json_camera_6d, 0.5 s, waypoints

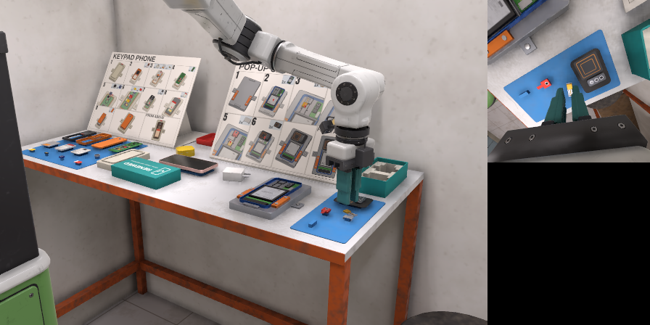R 220 71 1007, 1 95 32, 80 -20 56, 16. Base. Camera 432, -1 -95 -32
{"arm": {"position": [0.220, 0.071, 1.007], "rotation": [-0.597, -0.248, 0.763, 0.802, -0.198, 0.563], "gripper": 0.016}, "base": [0.000, 0.000, 0.000]}

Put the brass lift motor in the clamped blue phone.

{"arm": {"position": [0.226, 0.081, 1.005], "rotation": [-0.579, -0.255, 0.775, 0.815, -0.190, 0.547], "gripper": 0.016}, "base": [0.000, 0.000, 0.000]}
